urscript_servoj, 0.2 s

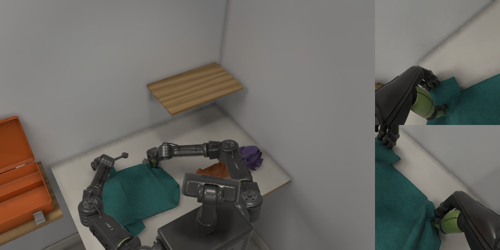R joints 80 28 -96 80 49 -59 65, 619 -116 16, 0 0 -100, 100 2 0, 0, tips 13 42 124, 20 54 126, 4 53 126, -13 47 122, -27 49 109. L joints 81 15 -95 50 61 -50 48, 698 115 16, 0 0 -100, -100 1 0, 47, tips 15 -16 125, 21 -77 125, 4 -77 125, -13 -78 122, -28 -80 109. Torso joints 365. Base. Camera -413 401 1429, 59 -41 -70, -54 -84 5
servoj([1.3994, 0.4900, -1.6675, 1.4000, 0.8519, -1.0224, 1.1398]) # right
rq_move(255) # right
set_thumb([0.013, 0.042, 0.124]) # right
set_index([0.020, 0.054, 0.126]) # right
set_middle([0.004, 0.053, 0.126]) # right
set_ring([-0.013, 0.047, 0.122]) # right
set_little([-0.027, 0.049, 0.109]) # right
servoj([1.4081, 0.2655, -1.6599, 0.8801, 1.0600, -0.8684, 0.8339]) # left
rq_move(131) # left
set_thumb([0.015, -0.016, 0.125]) # left
set_index([0.021, -0.077, 0.125]) # left
set_middle([0.004, -0.077, 0.125]) # left
set_ring([-0.013, -0.078, 0.122]) # left
set_little([-0.028, -0.080, 0.109]) # left
set_torso([0.365])
set_base([0.000, 0.000, 0.0000])

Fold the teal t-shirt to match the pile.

servoj([1.3941, 0.4895, -1.6707, 1.3944, 0.8496, -1.0187, 1.1387]) # right
set_thumb([0.017, 0.063, 0.116]) # right
set_index([0.020, 0.039, 0.121]) # right
set_middle([0.005, 0.045, 0.122]) # right
set_ring([-0.013, 0.048, 0.122]) # right
set_little([-0.028, 0.050, 0.109]) # right
servoj([1.4026, 0.2615, -1.6610, 0.8712, 1.0595, -0.8641, 0.8311]) # left
rq_move(149) # left
set_thumb([0.015, -0.025, 0.124]) # left
set_index([0.021, -0.074, 0.125]) # left
set_middle([0.004, -0.075, 0.125]) # left
set_ring([-0.013, -0.072, 0.122]) # left
set_little([-0.028, -0.075, 0.109]) # left
set_base([0.000, 0.000, -0.0003])
